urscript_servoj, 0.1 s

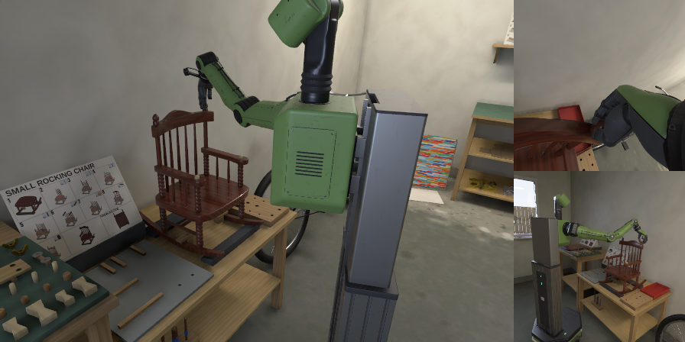R joints 68 47 53 -94 27, 550 -654 495, 0 -1 -100, 39 -92 1, 11, tips 12 31 124, 23 53 124, 7 62 125, -10 44 55. Torso joints 713. Base. Camera 17 767 838, 18 -90 -39, -98 -21 3
servoj([1.1840, 0.8264, 0.9280, -1.6330, 0.4664])
rq_move(226)
set_thumb([0.012, 0.031, 0.124])
set_index([0.023, 0.053, 0.124])
set_middle([0.007, 0.062, 0.125])
set_ring([-0.010, 0.044, 0.055])
set_torso([0.713])
set_base([0.000, 0.000, 0.0000])

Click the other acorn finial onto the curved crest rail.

servoj([1.1949, 0.8266, 0.9197, -1.6381, 0.4637])
rq_move(221)
set_thumb([0.014, 0.031, 0.123])
set_index([0.025, 0.057, 0.124])
set_middle([0.005, 0.065, 0.126])
set_base([0.000, 0.000, -0.0002])
